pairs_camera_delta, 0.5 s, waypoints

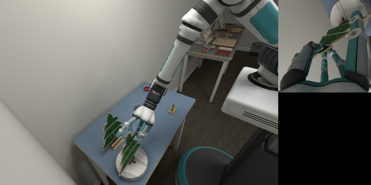R -25 203 578, -45 89 -8, 81 37 -45, 1, tips 0 -10 146, 96 -31 142, 6 6 146, -5 5 145, -89 -29 145. Camera 702, -5 -79 -61

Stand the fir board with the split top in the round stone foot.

position x=+0 y=+2 z=+1 rotation rx=+0.1 ry=+0.6 rz=+0.0 grip=+5 thumb thumb_x=+0 thumb_y=-2 thumb_z=+0 index index_x=+1 index_y=+0 index_z=-1 middle middle_x=+1 middle_y=+2 middle_z=+0 ring ring_x=-1 ring_y=+3 ring_z=+0 little little_x=-2 little_y=+0 little_z=-1
